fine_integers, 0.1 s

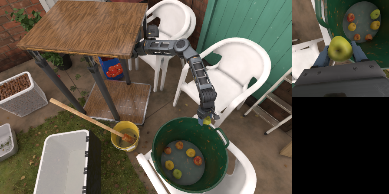R 869 -464 818, 17 -16 -97, -72 -70 -1, 62. Camera 645 -950 1765, -16 53 -83, 98 19 -6
86905,-46417,81818,27990,-11799,3332,6215

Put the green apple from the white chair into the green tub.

84225,-51104,81408,27773,-12104,3204,5754
